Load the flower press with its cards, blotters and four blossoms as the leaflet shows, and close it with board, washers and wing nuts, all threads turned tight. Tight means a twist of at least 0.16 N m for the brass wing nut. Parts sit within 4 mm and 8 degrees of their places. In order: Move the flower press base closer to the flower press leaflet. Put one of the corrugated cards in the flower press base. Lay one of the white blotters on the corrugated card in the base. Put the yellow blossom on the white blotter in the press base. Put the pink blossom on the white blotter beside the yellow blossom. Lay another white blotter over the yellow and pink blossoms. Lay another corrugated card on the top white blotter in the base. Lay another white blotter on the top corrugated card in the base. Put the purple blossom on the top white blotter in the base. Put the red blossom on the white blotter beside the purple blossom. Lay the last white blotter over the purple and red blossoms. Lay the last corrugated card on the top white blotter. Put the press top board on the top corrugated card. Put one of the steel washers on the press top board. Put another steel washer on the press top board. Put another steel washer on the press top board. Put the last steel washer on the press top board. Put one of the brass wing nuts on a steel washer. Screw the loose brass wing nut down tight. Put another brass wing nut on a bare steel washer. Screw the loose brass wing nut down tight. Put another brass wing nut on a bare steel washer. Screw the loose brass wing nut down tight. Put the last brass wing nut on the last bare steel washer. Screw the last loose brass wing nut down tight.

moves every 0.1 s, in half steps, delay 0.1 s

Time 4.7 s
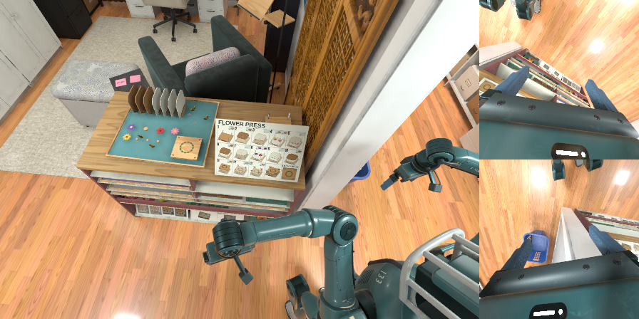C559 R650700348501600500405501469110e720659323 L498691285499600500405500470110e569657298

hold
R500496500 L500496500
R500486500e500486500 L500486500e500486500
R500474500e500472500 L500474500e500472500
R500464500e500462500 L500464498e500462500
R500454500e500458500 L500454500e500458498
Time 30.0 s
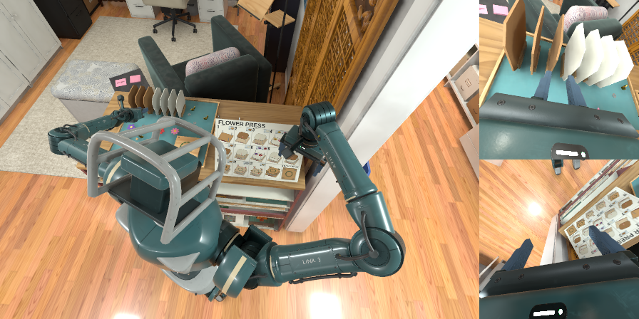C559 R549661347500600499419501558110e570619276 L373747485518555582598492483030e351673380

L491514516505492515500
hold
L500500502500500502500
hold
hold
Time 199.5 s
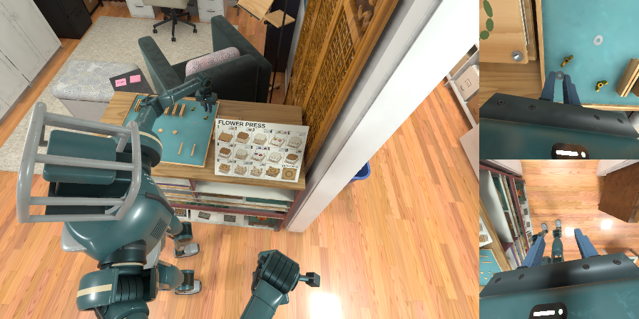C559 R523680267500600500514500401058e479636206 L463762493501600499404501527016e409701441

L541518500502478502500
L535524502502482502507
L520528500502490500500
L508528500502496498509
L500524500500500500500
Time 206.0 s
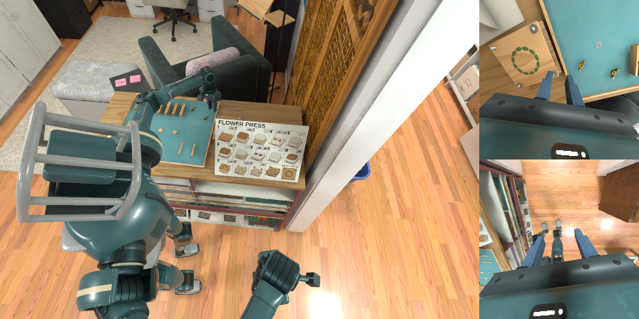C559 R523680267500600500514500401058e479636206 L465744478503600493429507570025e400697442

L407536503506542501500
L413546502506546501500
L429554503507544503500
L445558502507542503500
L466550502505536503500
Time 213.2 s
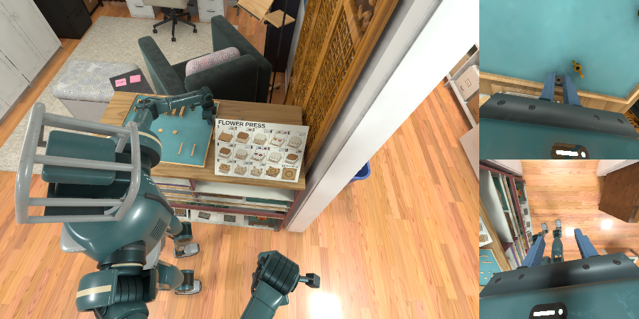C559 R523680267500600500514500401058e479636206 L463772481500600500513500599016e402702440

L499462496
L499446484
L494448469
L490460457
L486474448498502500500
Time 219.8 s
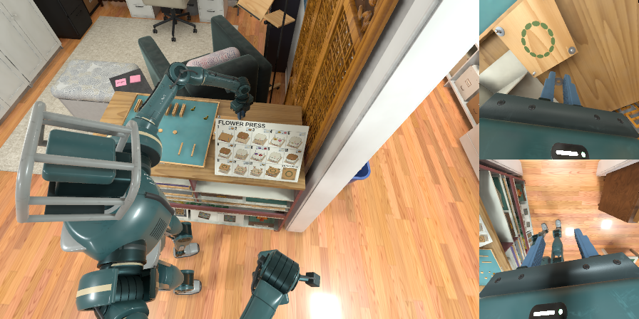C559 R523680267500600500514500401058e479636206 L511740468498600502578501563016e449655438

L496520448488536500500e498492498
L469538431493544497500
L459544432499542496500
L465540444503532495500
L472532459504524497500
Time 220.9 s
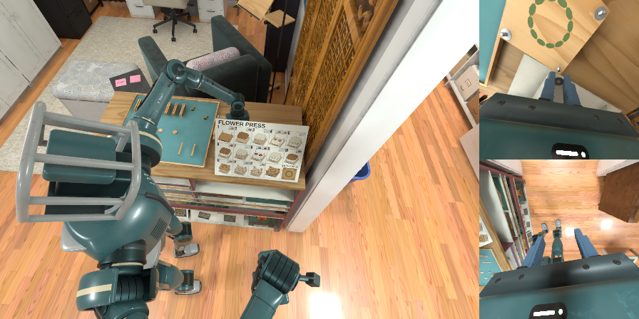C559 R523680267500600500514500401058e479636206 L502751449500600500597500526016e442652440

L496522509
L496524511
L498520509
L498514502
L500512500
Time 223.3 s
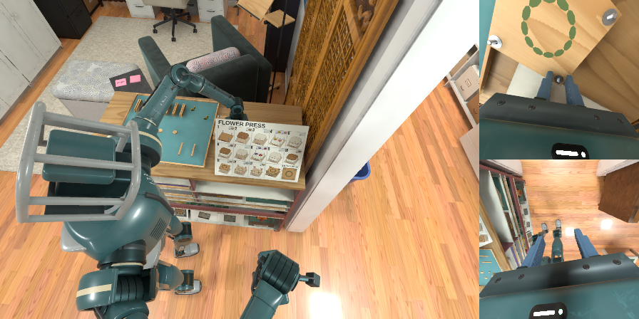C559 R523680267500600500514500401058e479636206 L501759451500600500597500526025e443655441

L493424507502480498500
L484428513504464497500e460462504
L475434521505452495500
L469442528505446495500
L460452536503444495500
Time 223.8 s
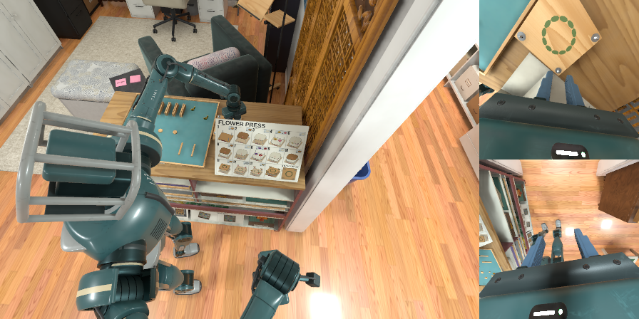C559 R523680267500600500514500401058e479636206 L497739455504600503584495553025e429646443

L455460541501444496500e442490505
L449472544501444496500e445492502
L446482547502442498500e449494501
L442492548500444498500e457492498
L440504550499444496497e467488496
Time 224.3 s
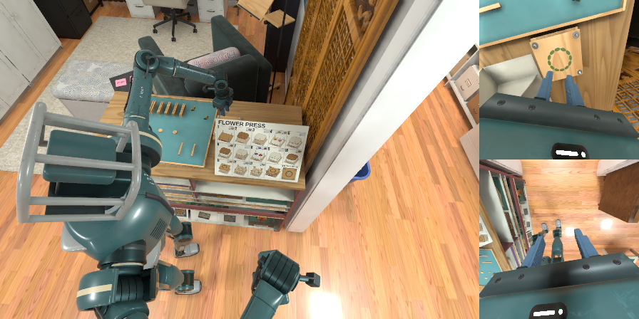C559 R523680267500600500514500401058e479636206 L484730466505600507544492589025e414644444

L442514550498444498497e473490495
L444524547498444498500e481496497
L445536545496444499500e490506502
L449546542496444499500e497514505
L453560540496444501500
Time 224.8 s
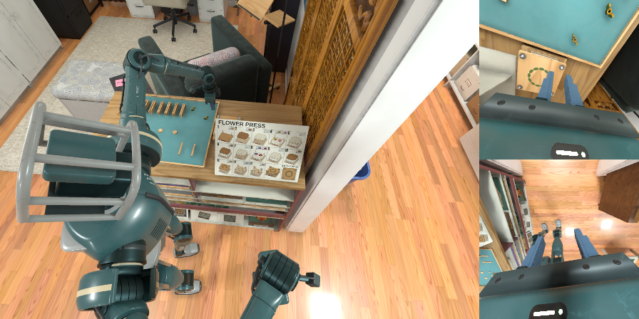C559 R523680267500600500514500401058e479636206 L468737480504600506491494599022e410645444

L458568534494446501500
L466576527492448501500
L475580519494452501500
L482568514496462501500
L489548508496474501500
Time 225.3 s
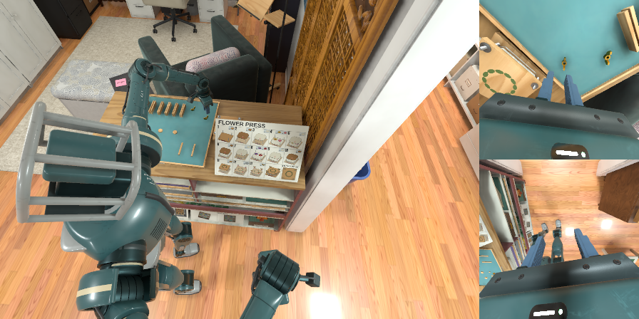C559 R523680267500600500514500401058e479636206 L458757487501600501444500583022e409662447

L496526503498486500500
hold
hold
hold
L500500500
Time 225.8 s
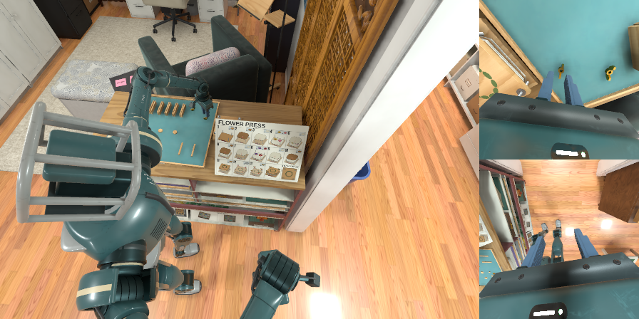C559 R523680267500600500514500401058e479636206 L458762488501600500437501578022e409666447

hold
L498510500
L494526503500498502500
L493538503
L494540503502498502500
L498532500
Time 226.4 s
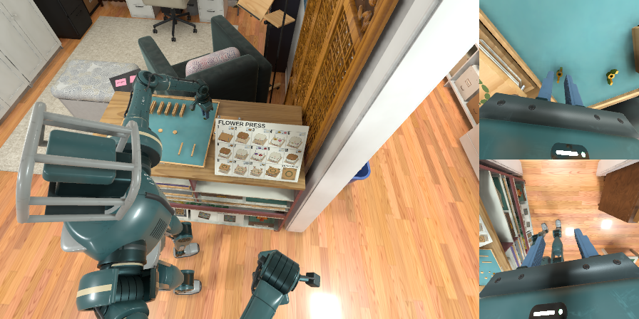C559 R523680267500600500514500401058e479636206 L456768488500600500436500577022e407675447

L502518500
hold
L500504500
hold
L500504500500500500493
hold
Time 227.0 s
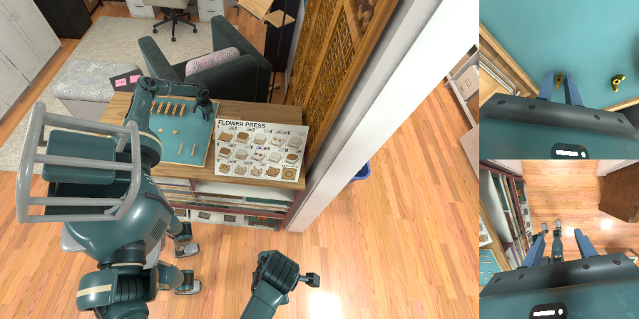C559 R523680267500600500514500401058e479636206 L456771488500600501436499577022e407678447

L498504500500500500493
hold
L496504503500500500495
hold
L498504500
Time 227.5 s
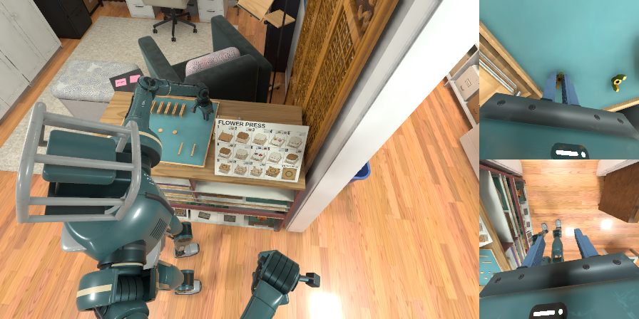C559 R523680267500600500514500401058e479636206 L457771488500600500436500577012e407678447

hold
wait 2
L500474500
L502442498500502500500
L505422485496506501500
L508418466490512502500
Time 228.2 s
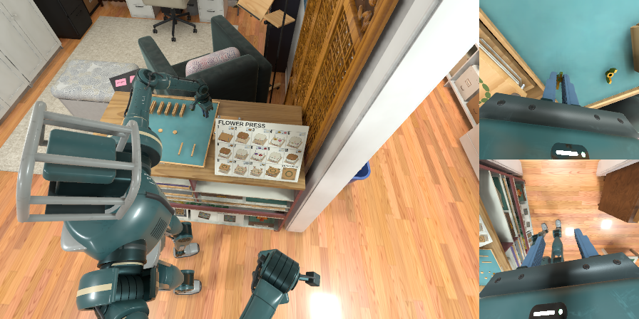C559 R523680267500600500514500401058e479636206 L457761487500600500438500578012e409663447

L521424449488520500500
L535434436486528501500e508448490
L550452430486534501500e513476495
L562466429488538500500
L569482434494536499500
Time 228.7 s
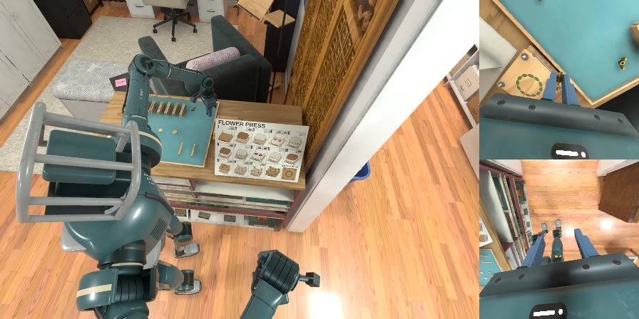C559 R523680267500600500514500401058e479636206 L468745470498599489461509592012e412652446

L574492441497536496500e530526507
L578502449501536496500e553508500
L579508453503534495500e572488493
L583512454507534495500
L588516457511534494500
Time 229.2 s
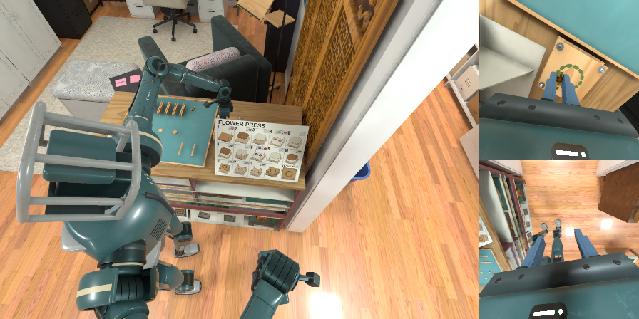C559 R523680267500600500514500401058e479636206 L489745456497600492494508600012e429652444

L576516463511530494500
L558512473511524494500
L536508485507514495500
hold
hold
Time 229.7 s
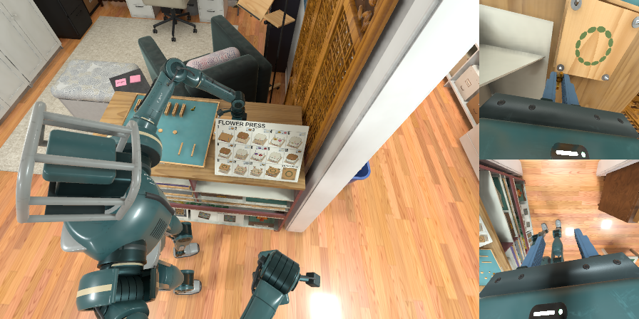C559 R523680267500600500514500401058e479636206 L503749449500600500513500599012e442650440

hold
hold
L498514502
L496526503502502500500
L498528502
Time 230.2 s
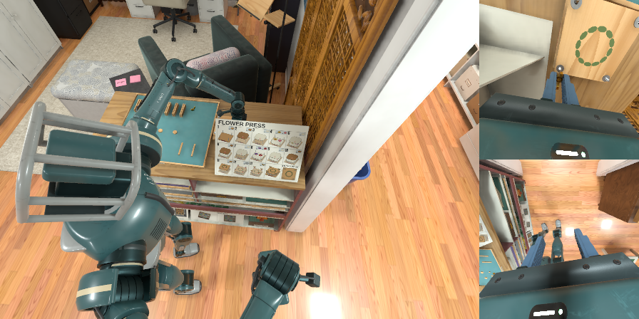C559 R523680267500600500514500401058e479636206 L502751450500600501513499599012e443652440

L498522502
L498516502
L500512500
L500512500
L500512500
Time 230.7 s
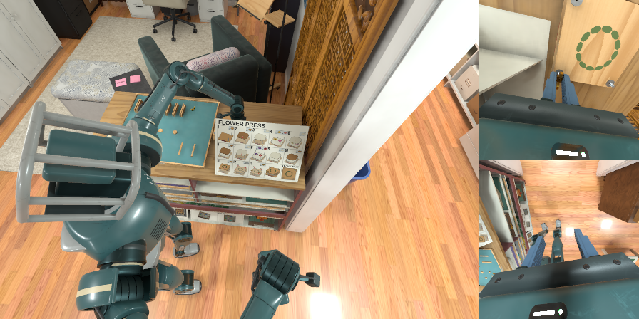C559 R523680267500600500514500401058e479636206 L502756450500600501514499599012e445654440

L500512500
L500510500
hold
hold
hold
L500502500492498500510
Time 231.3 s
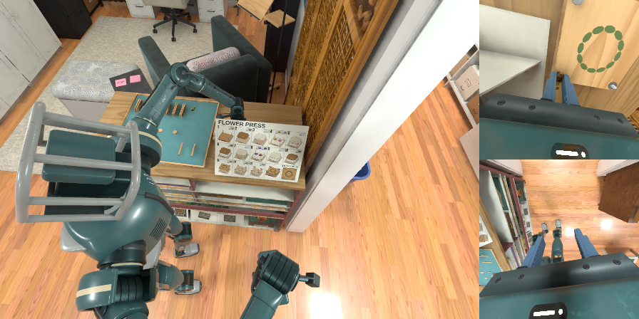C559 R523680267500600500514500401058e479636206 L502758450500600500514500599012e445655440

L500500500486506501500
L498498500490540500500e502502500
L498498498495576497500
L502498498499592494500e500500500
L500502500499594494493e502502500
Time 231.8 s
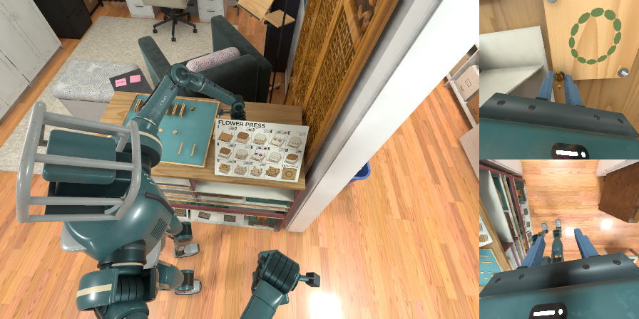C559 R523680267500600500514500401058e479636206 L502757450499600494558505581022e445656441

L500500502499594494500e500502500
L500500500499594494500e500500500
L500500502499596494500
L500500502499596494497e502496498
L500500502500594492500
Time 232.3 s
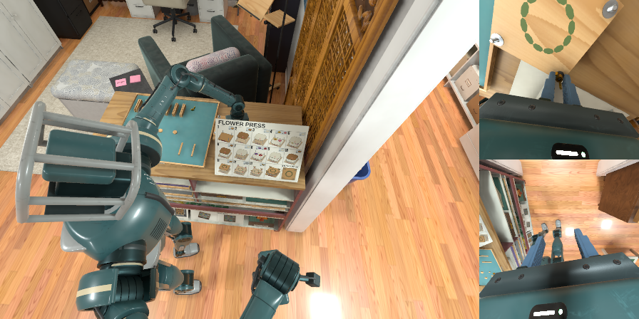C559 R523680267500600500514500401058e479636206 L502758450499600493600501504013e445657440

L500500500500594492500e502496500
L500500500499594494500
L500500500499594494500
L500500500499596494500
L500500500499580494527e496506503
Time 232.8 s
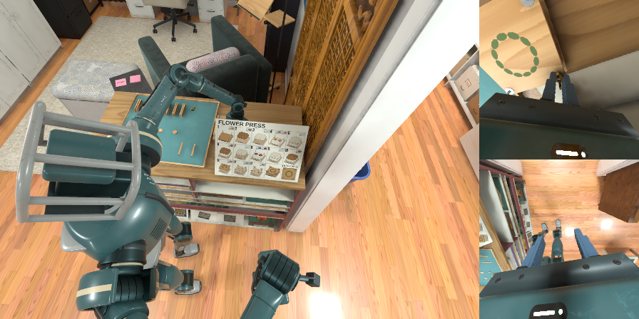C559 R523680267500600500514500401058e479636206 L502758450499600494564496424013e443658442

L500500500500506500500
L500500500501432504500
L500500500501398506500
L500500498501392508500
L500500500501392508500e518482488
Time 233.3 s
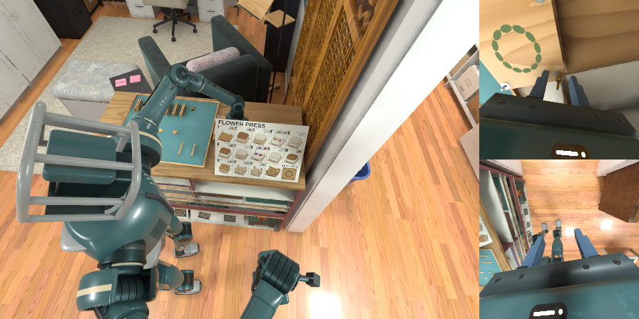C559 R523680267500600500514500401058e479636206 L502758450499600494594499466040e445656440

L500500500501392506500
L500500500501392506500
L500500500500390508500e521482484
L500500500500392508500
L502500500501394508500
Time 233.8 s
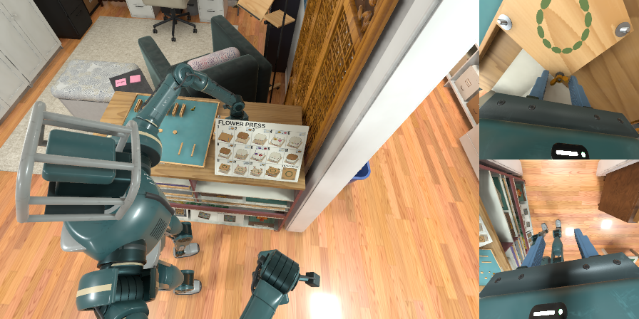C559 R523680267500600500514500401058e479636206 L502758450499600494576505564040e450651437

L500500500501394508500
L500500500501392506500e505494495
L500500500501392506500e493500503
L498500500501396508493
L498500500499422506500e504498497
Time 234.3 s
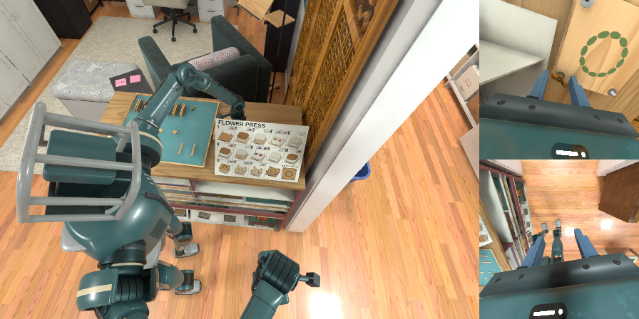C559 R523680267500600500514500401058e479636206 L502757450499600494484506599035e452650435

L500500500501454504493e493506505
L500500500500492500500
L500502500500530498493
L500500500499568496500
L500500500499594494493e488512510
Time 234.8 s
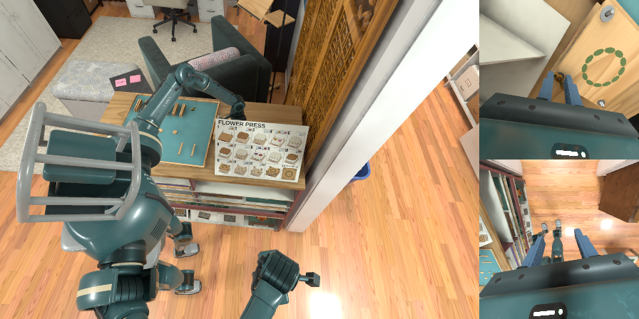C559 R523680267500600500514500401058e479636206 L502757450499600494491506599021e449652437

L500500500499604492500
L500500500499608492500e486514511
L500500500499610492500
L500500500499608492500
L500500500501608494500
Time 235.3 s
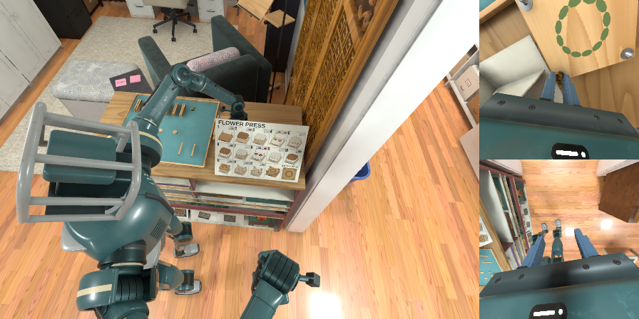C559 R523680267500600500514500401058e479636206 L502757450499600493581504558015e445656440

L500500500500608492500e494502503
L500500500499608492500e504494497
L500500500499608494500
L500500500499608494500e500502500
L500500500499610492500e500498500
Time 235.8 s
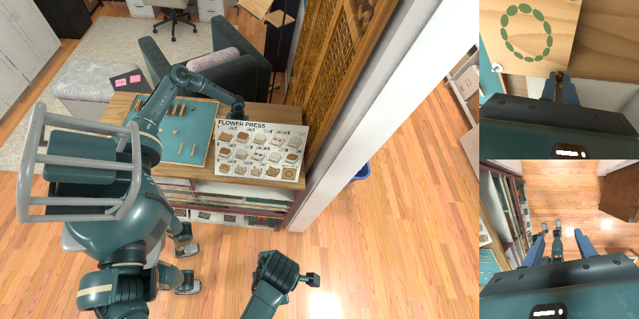C559 R523680267500600500514500401058e479636206 L502758450499600494592498460015e444657441

L500500500499608492500
L500500500499600494500
L500500502499562496500
L500500502500522498500
hold
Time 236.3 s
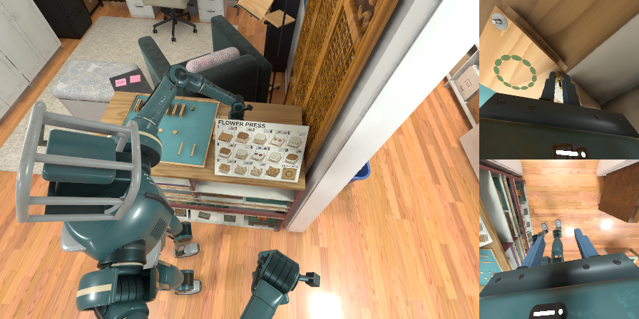C559 R523680267500600500514500401058e479636206 L502758450499600494544495410015e443658442

L500500500
L500500500500492500525
L500500500500454502500
L500500500501412506500
L500500500501394508500e517486491
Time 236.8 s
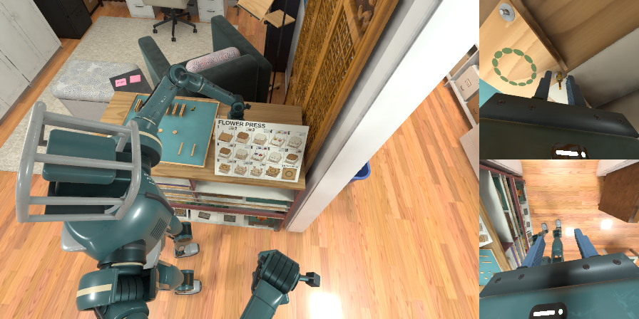C559 R523680267500600500514500401058e479636206 L502758450499600494572496431039e444657441

L500500500501392508500
L502500498501392506500
L500500498501392506500e518482488
L498500500501392508500
L502500500501392508500
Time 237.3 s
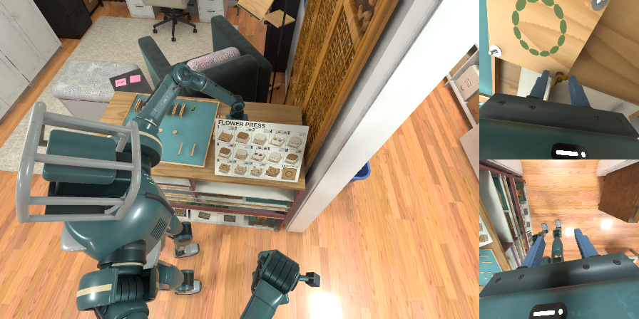C559 R523680267500600500514500401058e479636206 L502757450499600494596502527040e448653438

L500500500500392508500e523484483
L500500500501392506500
L500500500501392506500e513492492
L500500500501392508500e502502500
L498500500501392508500e498502502
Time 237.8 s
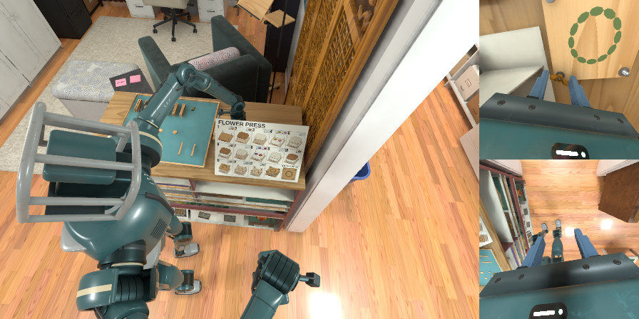C559 R523680267500600500514500401058e479636206 L502757450499600494524506597040e452650435

L498500500501398506493
L500500500499420504500e500504502
L502500500499454504493
L500500500500494502500
L500500500500530498493
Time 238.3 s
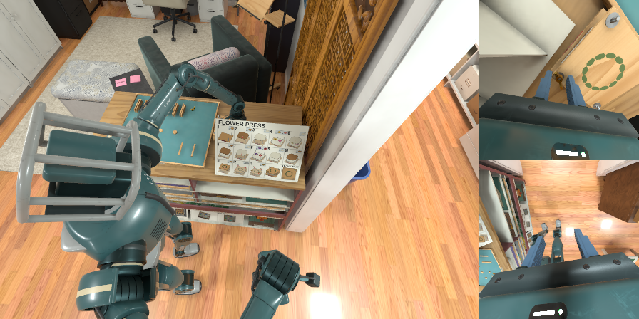C559 R523680267500600500514500401058e479636206 L502758450499600494467506594028e452650435

L500500500499566494500
L500500500499594492493
L500500500499608492500e484512511
L500500500501608494500
L500500500501606494500
